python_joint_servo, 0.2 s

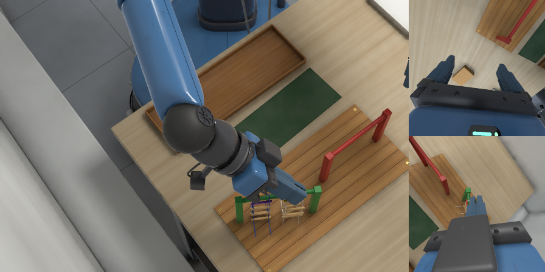R joints -20 42 41 44 -59 -103, 670 140 140, 20 71 -68, 91 13 40, 3. L joints 23 14 102 2 -109 124, 498 382 155, 11 1 -99, -56 -82 -8, 94. Torso joints 711. Camera 1008 71 1108, -41 -7 -91, -3 100 -7
right.servo_j([-0.348, 0.729, 0.711, 0.769, -1.028, -1.796])
right.gripper.move(0.003)
left.servo_j([0.394, 0.243, 1.779, 0.033, -1.910, 2.157])
left.gripper.move(0.094)
torso.move(0.711)

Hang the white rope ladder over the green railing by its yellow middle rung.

right.servo_j([-0.349, 0.732, 0.699, 0.772, -1.020, -1.802])
right.gripper.move(0.000)
